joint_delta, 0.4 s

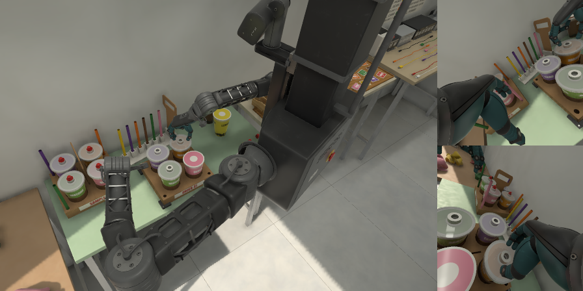R joints 58 27 -77 108 37 -68 45, 486 39 173, 0 1 -100, 82 57 0, 44, tips 15 17 124, 24 76 125, 6 76 125, -10 40 65. L joints 87 93 -101 125 70 -42 19, 451 364 223, 0 0 -100, -94 34 0, 89, tips 14 5 124, 24 -98 126, 6 -99 125, -10 -40 66. Torso joints 449. Base. Camera -206 661 1151, 41 -53 -74, -75 -66 6

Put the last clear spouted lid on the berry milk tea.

R488651499625609588327501t500500500i500500500m500500500r500500500 L500500500500500500499500t500500500m500500500r500499499 B500500500
